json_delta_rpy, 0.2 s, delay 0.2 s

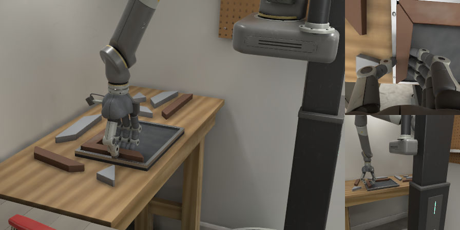R 451 278 44, 0 0 -100, 1 -100 0, 29, tips 0 -27 175, 30 25 178, 0 25 178, -30 25 178. Camera -153 1428 639, 33 -88 -35, -93 -36 3

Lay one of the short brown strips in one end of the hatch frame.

{"arm": {"position": {"x": 0.1, "y": 0.2, "z": -1.5}, "thumb": {"thumb_x": 0.0, "thumb_y": -13.3, "thumb_z": 3.9}, "index": {"index_x": 0.0, "index_y": 7.4, "index_z": 1.9}, "middle": {"middle_x": 0.0, "middle_y": 7.4, "middle_z": 1.9}, "ring": {"ring_x": 0.0, "ring_y": 6.9, "ring_z": 1.9}}}
